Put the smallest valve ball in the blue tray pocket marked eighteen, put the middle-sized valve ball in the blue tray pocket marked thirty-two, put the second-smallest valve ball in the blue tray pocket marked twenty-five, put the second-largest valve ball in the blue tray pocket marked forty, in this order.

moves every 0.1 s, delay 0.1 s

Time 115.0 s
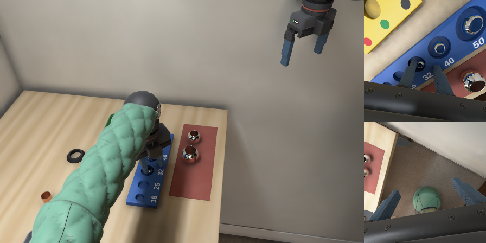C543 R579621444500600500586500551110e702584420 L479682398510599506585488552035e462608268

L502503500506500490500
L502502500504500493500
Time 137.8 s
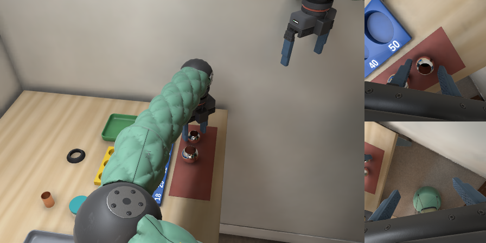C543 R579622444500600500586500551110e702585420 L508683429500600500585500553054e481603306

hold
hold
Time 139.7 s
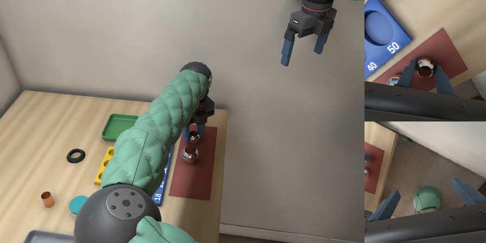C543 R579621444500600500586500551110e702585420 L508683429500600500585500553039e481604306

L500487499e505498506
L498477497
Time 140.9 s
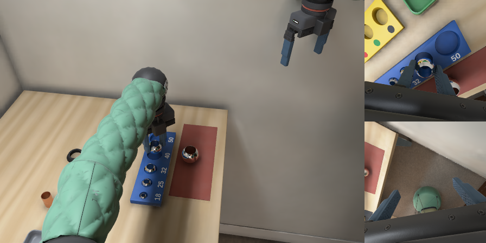C543 R579621444500600500586500551110e702585420 L479676411500600500585500553039e469601285

hold
L501497500501500500500
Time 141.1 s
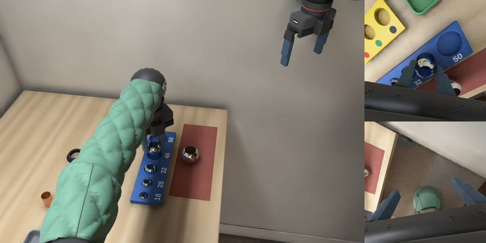C543 R579621444500600500586500551110e702585420 L479676411500600500585500553039e469601285

L501497499
R501498498
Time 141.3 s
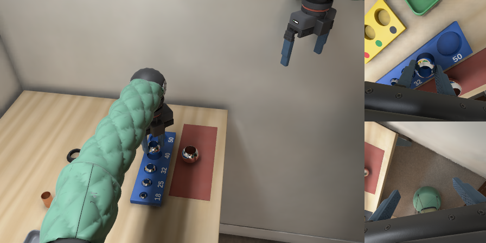C543 R579621444500600500586500551110e702585420 L479676411500600501585500553039e469601284

hold
hold
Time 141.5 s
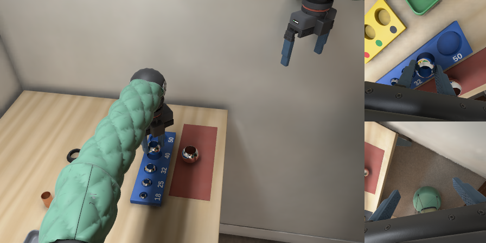C543 R579621443500600500586500551110e702585420 L479676411500600501585500553039e469601285

L502498500
hold
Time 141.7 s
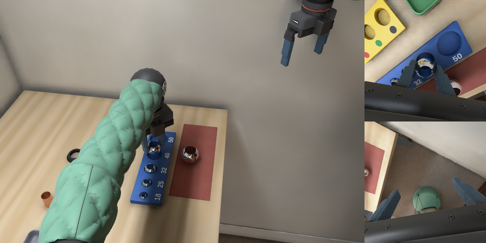C543 R579621444500600500586500551110e702585420 L479676411500600501585500553039e469601285

hold
L501498500
hold
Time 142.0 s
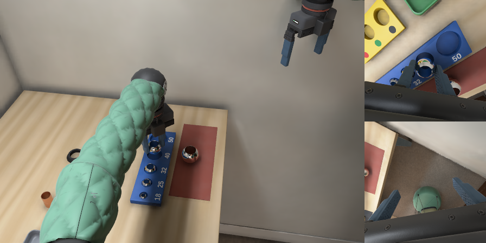C543 R579621444500600500586500551110e702585420 L479676411500600501585500553039e469601285

L501498499
L501501499
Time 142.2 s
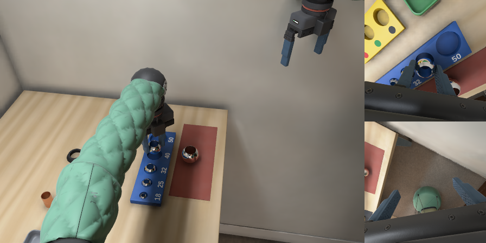C543 R579621444500600500586500551110e702585420 L479676411500600501585500553039e469601285

L501506499499500500500
L501510499
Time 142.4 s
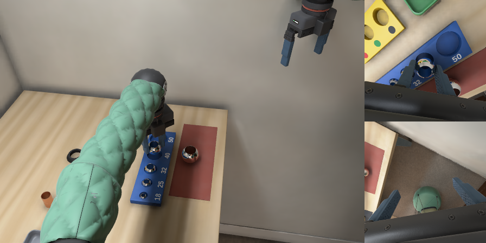C543 R579621443500600500586500551110e702585420 L479678411500600500585500553039e469602285

L501511499
L500509499
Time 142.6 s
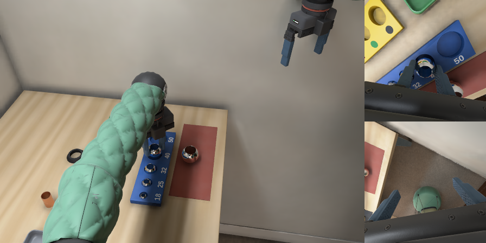C543 R579621444500600500586500551110e702585420 L479681411500600500585500553039e469604286

L500504500
L501501500500500501510
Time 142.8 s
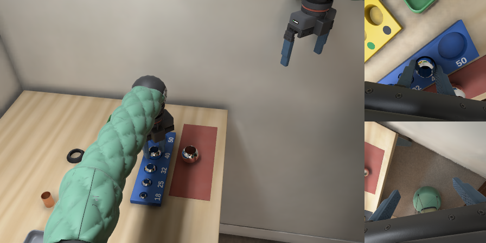C543 R579621444500600500586500551110e702585420 L479682411500600500585500553039e469604286

L501499499500500501508
L501498499
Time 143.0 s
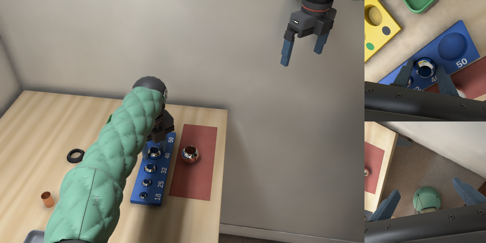C543 R579621443500600500586500551110e702585420 L479683411500600499585501553049e469604286

hold
hold
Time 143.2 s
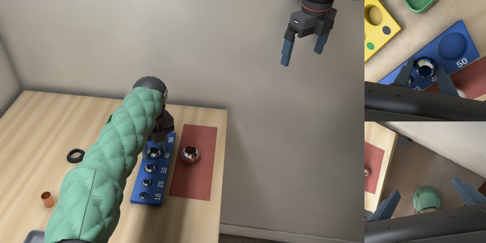C543 R579621444500600500586500551110e702585420 L479683411500600500585501553047e469604286

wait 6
L500498499
hold
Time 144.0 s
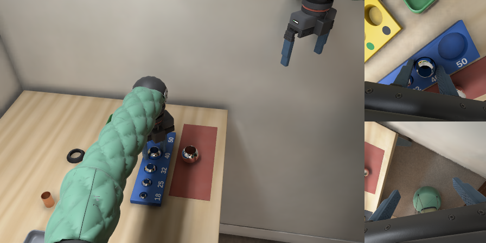C543 R579621444500600500586500551110e702585420 L479682411500600500585501553047e469604286

hold
hold
L501487499e504499508
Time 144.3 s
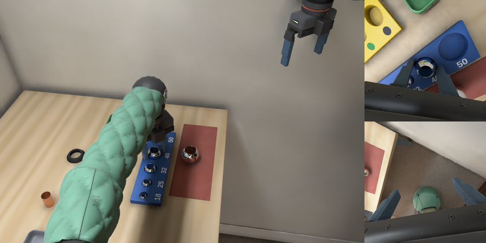C543 R579621444500600500586500551110e702585420 L479682411500600500585501553047e469604286

L502474498500500500540e504493505
L503461497500500500540e505487504
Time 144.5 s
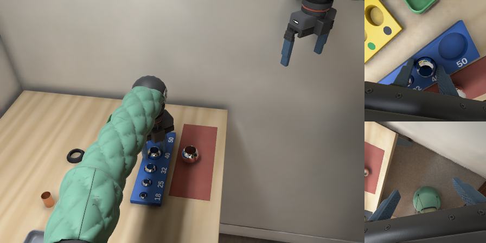C543 R579621444500600500586500551110e702584420 L479679411500600500585501553047e469601285

L505455494500500500540e504486501
L507453490500500500540e503485498
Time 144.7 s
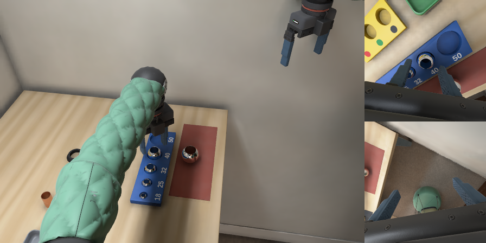C543 R579621443500600500586500551110e702585420 L480670411500600500585500553077e470597283

L509457486500500500523e502486496
L508466486e501491497
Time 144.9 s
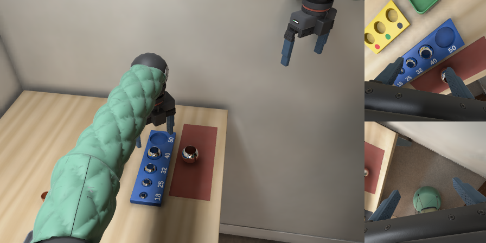C543 R579621443500600500586500551110e702585420 L481660408499600500585500553100e469593280

L507478489e501496500
L504489494e502500505
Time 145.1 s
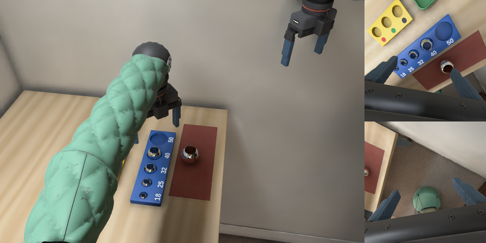C543 R579621443500600500586500551110e702585420 L483654405499600500585500553110e469591278

L502495498e503502509
R501499500
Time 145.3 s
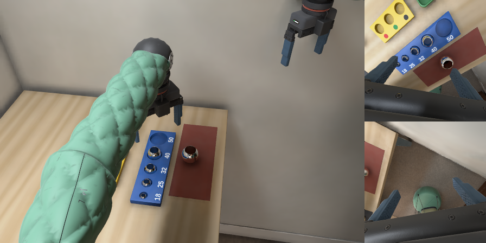C543 R579621443500600500586500551110e702585420 L483653404500600500585500553110e469590278

hold
hold
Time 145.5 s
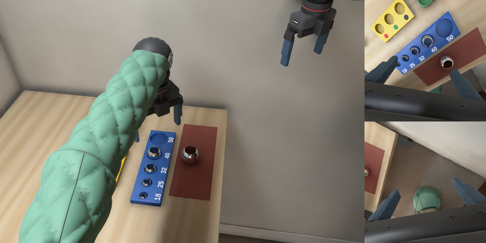C543 R579622444500600500586500551110e702585420 L483653405500600500585500553110e469590278

hold
hold
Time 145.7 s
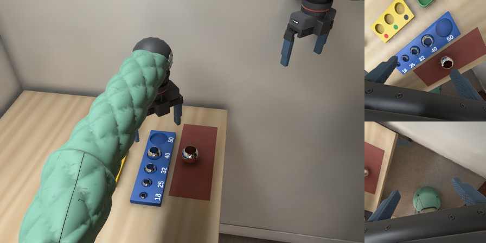C543 R579621444500600500586500551110e702585420 L483653405500600500585500553110e469590278

hold
hold
